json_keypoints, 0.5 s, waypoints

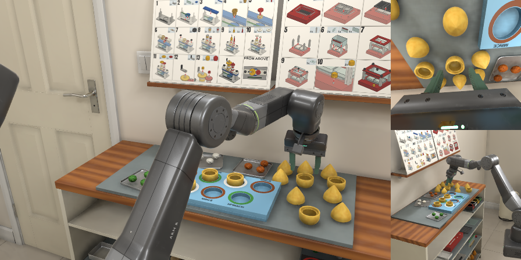R 674 -375 900, 30 -6 -95, 20 98 0, 58. Base. Camera -307 -278 1385, 91 22 -35, 22 -98 -4
{"arm": {"points": [637.6, -368.3, 1014.3, 665.8, -413.4, 900.0, 681.5, -337.3, 900.2]}, "base": [0.0, 0.0, 0.000]}

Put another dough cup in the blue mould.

{"arm": {"points": [639.1, -370.5, 1012.1, 667.4, -416.1, 898.0, 683.2, -340.0, 897.9]}}
